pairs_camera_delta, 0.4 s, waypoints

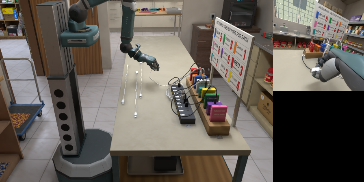R 124 -142 1458, 49 63 60, 71 10 -69, 4, tips 16 34 124, 16 61 125, 7 45 63. Base. Camera 639, -1 -89 -45

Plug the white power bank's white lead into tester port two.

position x=+41 y=-1 z=-67 rotation rx=-17.6 ry=-14.1 rz=+5.5 grip=-4 thumb thumb_x=+1 thumb_y=+15 thumb_z=-5 index index_x=+2 index_y=-15 index_z=-5 middle middle_x=+0 middle_y=+0 middle_z=+0 | base forward=+0 left=+0 turn_left=+0.0
